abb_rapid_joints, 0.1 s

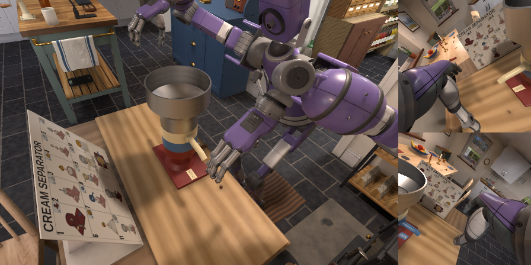R joints 151 57 -75 109 81 -91 49, 521 -214 380, 18 1 -98, 98 4 18, 69, tips 15 5 125, 21 88 125, 4 88 125, -12 89 122. L joints 146 66 -88 113 79 -85 51, 522 266 265, 0 0 -100, -100 -7 0, 96, tips 15 26 115, 21 -119 116, 4 -120 117, -12 -120 113. Torso joints 336. Base. Camera 788 495 667, -41 -60 -69, -84 54 4
T_ROB_R: MoveAbsJ [151.2,56.9,-75.5,108.8,81.2,-90.7,48.7], vmax, fine, tool0;
T_ROB_R: g_MoveTo 68.6;
T_ROB_R: Set_thumb [15.0,4.8,124.8];
T_ROB_R: Set_index [21.4,88.4,125.5];
T_ROB_R: Set_middle [3.6,88.5,125.2];
T_ROB_R: Set_ring [-12.4,89.0,121.8];
T_ROB_L: MoveAbsJ [146.2,65.7,-87.6,112.9,79.5,-85.0,51.3], vmax, fine, tool0;
T_ROB_L: g_MoveTo 96.0;
T_ROB_L: Set_thumb [15.2,25.6,115.0];
T_ROB_L: Set_index [21.0,-119.0,116.0];
T_ROB_L: Set_middle [4.3,-120.2,117.1];
T_ROB_L: Set_ring [-12.5,-120.2,113.3];
Set_torso [335.8];
Set_base [0.0,0.0,0.0];

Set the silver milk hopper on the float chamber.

Stop;
